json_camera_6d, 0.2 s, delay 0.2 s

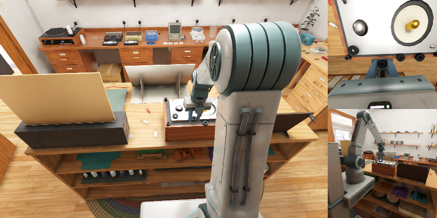R 142 43 740, -1 70 72, 99 -7 8, 29. Base. Head -3 45. Camera 736, 0 -71 -71
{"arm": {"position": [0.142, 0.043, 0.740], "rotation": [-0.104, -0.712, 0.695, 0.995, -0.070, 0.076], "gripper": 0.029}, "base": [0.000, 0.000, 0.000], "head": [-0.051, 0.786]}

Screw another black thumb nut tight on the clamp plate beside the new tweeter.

{"arm": {"position": [0.125, 0.016, 0.756], "rotation": [-0.677, -0.529, 0.512, 0.736, -0.482, 0.475], "gripper": 0.000}, "base": [0.000, 0.000, 0.000], "head": [-0.051, 0.786]}
